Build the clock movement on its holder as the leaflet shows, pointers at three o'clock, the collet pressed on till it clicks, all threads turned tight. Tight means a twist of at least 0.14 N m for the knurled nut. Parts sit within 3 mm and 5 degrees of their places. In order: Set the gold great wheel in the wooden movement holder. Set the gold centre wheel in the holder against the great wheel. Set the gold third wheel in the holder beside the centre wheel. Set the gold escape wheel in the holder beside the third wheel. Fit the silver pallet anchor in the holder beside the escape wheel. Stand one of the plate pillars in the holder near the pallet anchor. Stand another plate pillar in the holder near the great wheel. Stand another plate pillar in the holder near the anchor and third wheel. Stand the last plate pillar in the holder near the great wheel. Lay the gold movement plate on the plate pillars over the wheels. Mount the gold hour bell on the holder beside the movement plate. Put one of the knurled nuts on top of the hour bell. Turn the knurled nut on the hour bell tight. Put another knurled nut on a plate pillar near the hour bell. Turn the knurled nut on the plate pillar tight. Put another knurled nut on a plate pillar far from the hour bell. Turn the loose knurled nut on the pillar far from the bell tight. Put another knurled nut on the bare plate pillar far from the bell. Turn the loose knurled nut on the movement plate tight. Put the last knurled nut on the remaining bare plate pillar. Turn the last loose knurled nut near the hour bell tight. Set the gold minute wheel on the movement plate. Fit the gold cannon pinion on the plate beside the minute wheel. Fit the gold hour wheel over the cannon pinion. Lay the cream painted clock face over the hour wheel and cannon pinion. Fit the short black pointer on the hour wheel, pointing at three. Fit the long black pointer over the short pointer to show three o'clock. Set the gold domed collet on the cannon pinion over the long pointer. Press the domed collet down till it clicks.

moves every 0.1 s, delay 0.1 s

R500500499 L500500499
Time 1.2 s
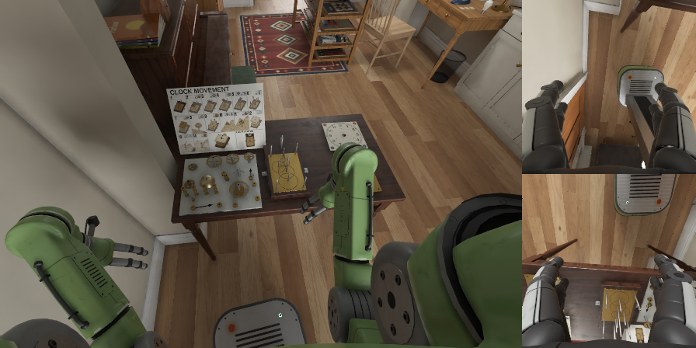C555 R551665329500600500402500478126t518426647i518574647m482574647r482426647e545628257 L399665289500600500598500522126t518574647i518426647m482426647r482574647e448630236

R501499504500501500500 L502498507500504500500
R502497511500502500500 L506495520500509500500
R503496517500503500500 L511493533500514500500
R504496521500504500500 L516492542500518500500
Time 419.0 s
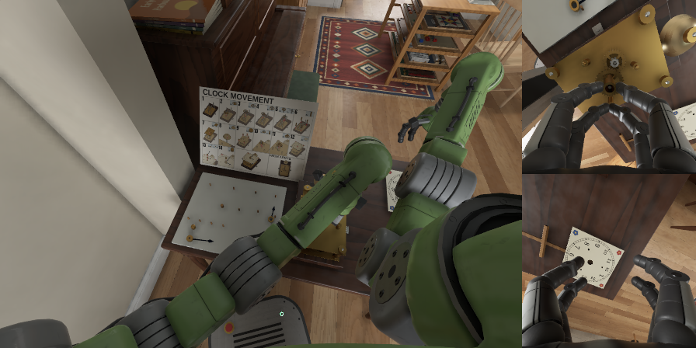C555 R620638370500600500478500598069t518457646i518543647m482543647r482457647e578591307 L549650320500600500567500574013t518515646i518486646m482496646r482506646e492607271

L499502499
L499506499
L499509499
L499510499
L499509498
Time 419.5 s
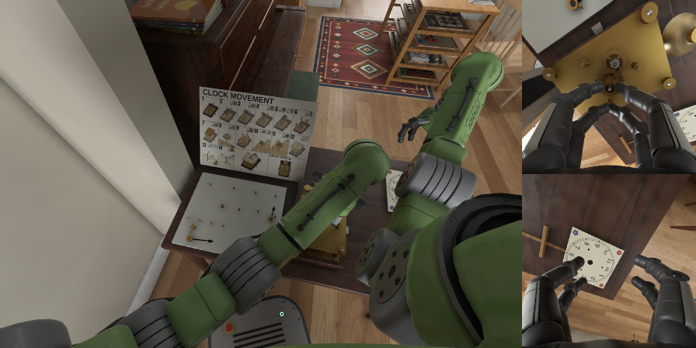C555 R620638370500600500478500598069t518457646i518543647m482543647r482457647e578591307 L549653320500600500567500574013t518515646i518486646m482496646r482506646e491608271

L499509498
L499507498
L499504499
hold
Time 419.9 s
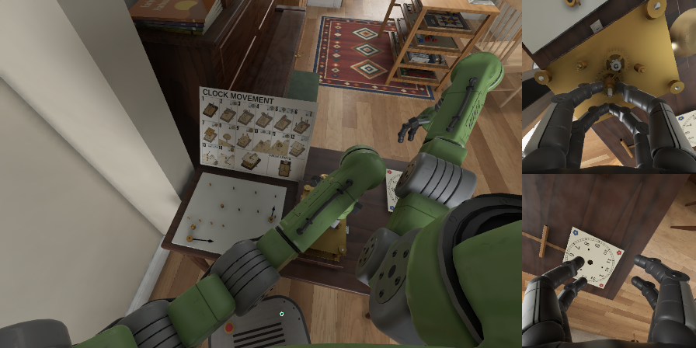C555 R620638370500600500478500598069t518457646i518543647m482543647r482457647e578591307 L549657320500600500567500574013t518515646i518486646m482496646r482506646e491611271

hold
hold
Lt500490496i500514494m500515492r500486493
Lt500497499i500505498m500505498r500495498
Lt500501500i500499500m500499500r500501500
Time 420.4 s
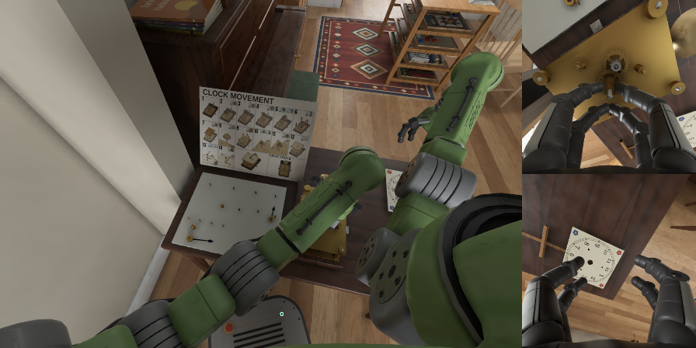C555 R620638370500600500478500598069t518457646i518543647m482543647r482457647e578591307 L549658320500600500567500574014t518515646i518486646m482496646r482506646e491611271

L499497499t500501500i500499500m500499500r500501500
L499491499t500502500i500499500m500498500r500501500
L499484499t500502500i500498500m500498500r500502500
L499480499t500505500i500495500m500493500r500507500
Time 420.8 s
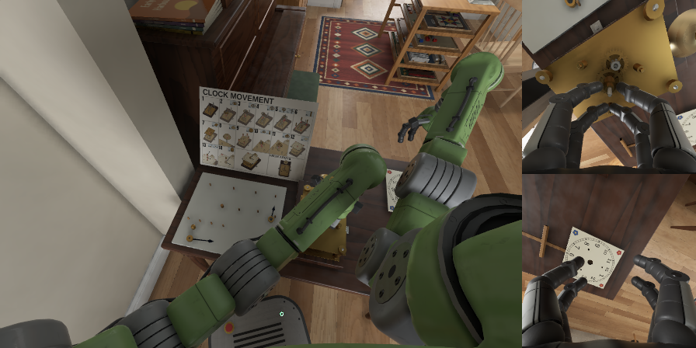C555 R620638370500600500478500598069t518457646i518543647m482543647r482457647e578591307 L549655320500600500567500574018t518518646i518484646m482493647r482508646e491610271

L498480499500498500500t500511500i500489500m500482500r500516500
L491485505500486500500t500515500i500485500m500478500r500520500
L482492512500471500500t500517500i500482500m500477500r500521500
L474495519500460500500t500517500i500482500m500479500r500520500
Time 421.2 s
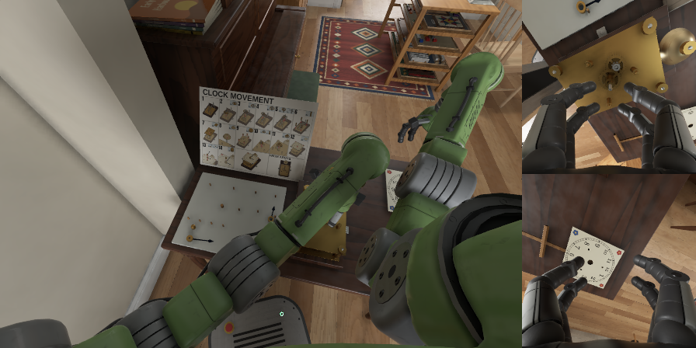C555 R620638370500600500478500598069t518457646i518543647m482543647r482457647e578591307 L547648322500600500556500583044t518531647i518471647m482475647r482525646e491606272

L469495522499454500500t500511500i500488500r500514500
L466494523500451500500t500504500i500495500
L465494523500450500500t500499500
L464494522500451500500e485493509
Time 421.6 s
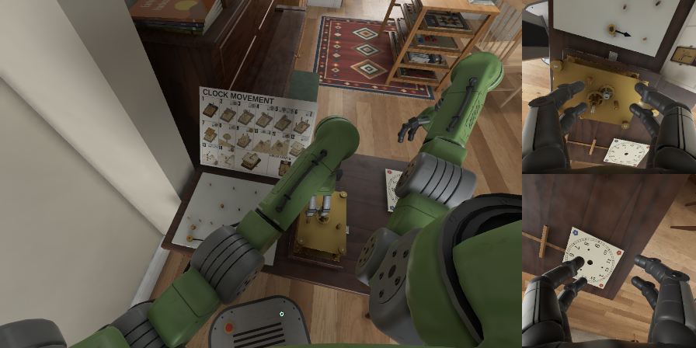C555 R620638370500600500478500598069t518457646i518543647m482543647r482457647e578591307 L534646331501600500489500599071t518544647i518457647m482458647r482542647e484602274

R497498499 L463494522500451500500r500501500
R485496500 L461494521500451501500
R470494501 L460494521500451501500
R457492502 L459493520500451500500
